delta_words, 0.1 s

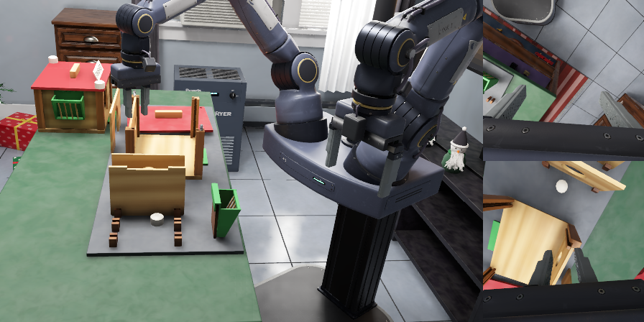R -225 464 1140, 0 100 0, -80 0 -60, 32. L 234 387 741, 0 100 0, 60 0 -80, 110. Base. Camera 660, 4 45 89, 100 -8 0

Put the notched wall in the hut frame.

R right 16 down 7 near 48 ccw 16 L right 0 tipaway 0 B500500500
